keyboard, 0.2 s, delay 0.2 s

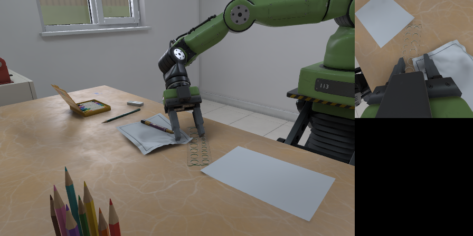R 22 274 598, 18 72 -67, -97 2 -24, 52. Camera 294, -1 36 93, 100 3 0

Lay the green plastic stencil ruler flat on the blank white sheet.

-
